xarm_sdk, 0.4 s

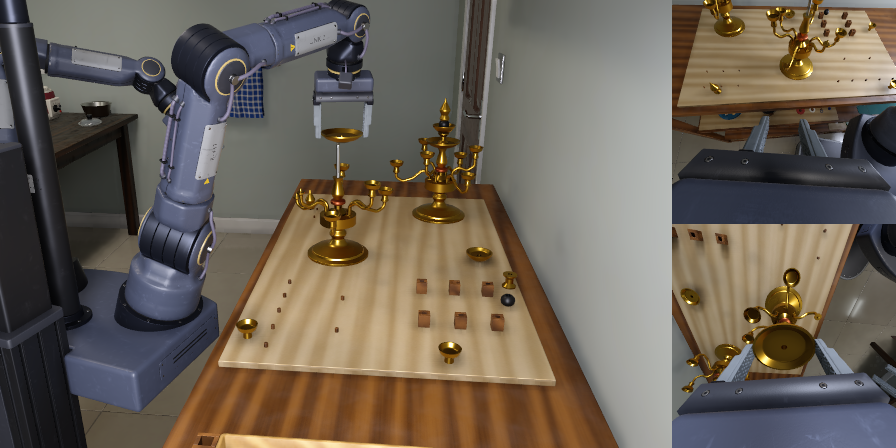R 358 -410 311, 23 12 -97, -45 89 0, 86. L 418 -67 229, 7 -68 -73, -99 -10 0, 42. Base. Camera -794 -830 581, 87 33 -36, 35 -94 0
right.set_servo_cartesian([357.7, -410.5, 311.3, 180.0, 14.8, -153.4])
right.set_gripper_position(667)
left.set_servo_cartesian([417.6, -67.1, 229.4, -179.8, -43.0, -84.1])
left.set_gripper_position(327)
base.move(0.0, 0.0, 0.0)

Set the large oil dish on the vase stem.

right.set_servo_cartesian([387.1, -394.9, 311.5, 180.4, 15.3, -152.9])
right.set_gripper_position(590)
